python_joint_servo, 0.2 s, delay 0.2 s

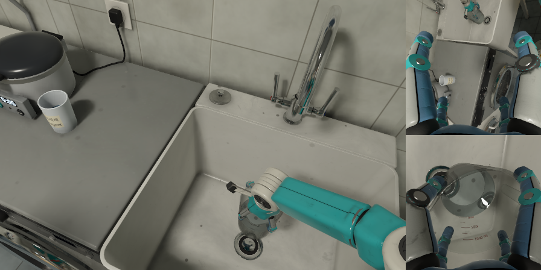R joints 43 98 -69 102 75 -49 117, 403 -588 170, 21 -19 -96, -2 -98 19, 112, tips 0 -58 125, 72 0 122, 0 68 123, -55 0 124. L joints 98 44 -21 114 -75 89 -74, 328 30 654, 17 -72 -67, -98 -12 -13, 126, tips 0 73 123, 73 0 123, 0 -73 123, -73 0 123. Torso joints 326. Camera 136 -287 899, 59 -26 -76, -38 -93 3
right.servo_j([0.750, 1.702, -1.202, 1.783, 1.311, -0.859, 2.040])
right.gripper.move(0.112)
right.move_thumb(0.000, -0.058, 0.125)
right.move_index(0.072, 0.000, 0.122)
right.move_middle(0.000, 0.068, 0.123)
right.move_ring(-0.055, 0.000, 0.124)
left.servo_j([1.711, 0.773, -0.372, 1.987, -1.301, 1.552, -1.300])
left.gripper.move(0.126)
left.move_thumb(0.000, 0.073, 0.123)
left.move_index(0.073, 0.000, 0.123)
left.move_middle(0.000, -0.073, 0.123)
left.move_ring(-0.073, 0.000, 0.123)
torso.move(0.326)

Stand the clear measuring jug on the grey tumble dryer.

right.servo_j([0.830, 1.820, -1.121, 1.922, 1.416, -0.976, 1.935])
right.gripper.move(0.097)
right.move_thumb(0.000, -0.023, 0.121)
right.move_index(0.016, -0.007, 0.123)
right.move_middle(-0.002, 0.022, 0.125)
right.move_ring(-0.001, -0.006, 0.108)
left.servo_j([1.709, 0.774, -0.371, 1.989, -1.300, 1.552, -1.299])
